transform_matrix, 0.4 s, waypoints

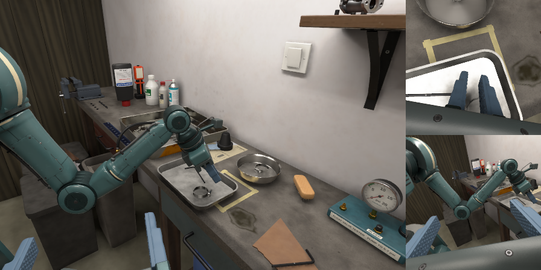R 385 -59 235, -31 95 -7, 95 31 3, 110. L 541 331 54, 51 8 -86, 17 -99 0, 18. Camera 497 -241 445, 1 91 -42, 100 0 3
right matrix: -0.045 0.951 -0.305 0.385 0.059 0.308 0.950 -0.059 0.997 0.025 -0.070 0.235; gripper: 0.110
left matrix: 0.843 0.168 0.511 0.541 0.146 -0.986 0.084 0.331 0.517 0.004 -0.856 0.054; gripper: 0.018

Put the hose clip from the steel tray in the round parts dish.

right matrix: -0.045 0.951 -0.306 0.385 0.059 0.308 0.950 -0.059 0.997 0.025 -0.070 0.235
left matrix: 0.839 0.167 0.518 0.510 0.148 -0.986 0.078 0.323 0.524 0.012 -0.852 0.049
